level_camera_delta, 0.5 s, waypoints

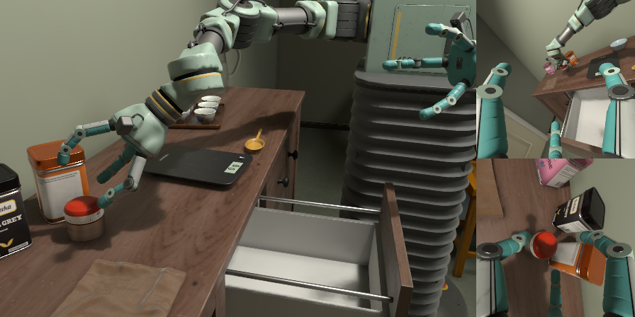R -237 290 604, -72 66 -23, -58 -38 72, 88, tips 0 -52 147, 45 26 147, -45 26 147. L 318 138 739, -97 7 -22, -21 6 97, 142, tips 0 82 147, 71 -41 147, -71 -41 147. Camera 1211, 0 39 92, 100 0 0

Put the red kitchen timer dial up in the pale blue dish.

R472534490500500500501t500500500i501501500m499501500 L500500500
